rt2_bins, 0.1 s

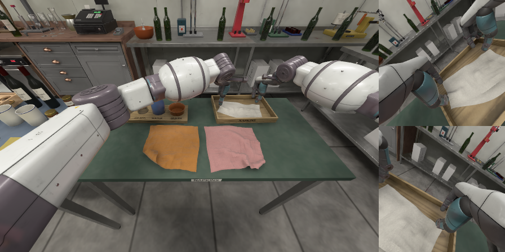R 917 -394 873, 0 5 -100, 100 2 1, 14, tips 21 34 153, 23 82 155, 9 54 92. L 882 -183 886, 0 -1 -100, -97 26 0, 22, tips 21 -28 153, 22 -87 155, 9 -54 92. Base. Head 0 46. Camera 234 0 1333, 70 0 -72, 0 -100 0

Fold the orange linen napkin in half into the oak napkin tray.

0 123 136 137 128 129 128 200 128 125 128 128 131 128 128 128 128 121 135 137 128 130 130 232 128 125 128 128 129 128 128 128 128 128 128 128 128 128
